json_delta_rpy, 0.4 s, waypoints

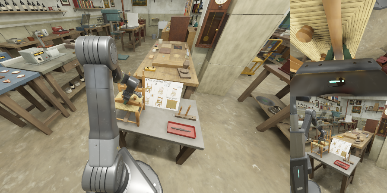R 437 -333 225, 32 22 -92, -55 83 0, 26. Base. Head -43 42. Camera -108 -59 816, 54 -50 -67, -68 -73 0

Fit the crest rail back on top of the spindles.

{"arm": {"position": {"x": 0.3, "y": -0.8, "z": 6.6}, "grip": 0.00}}
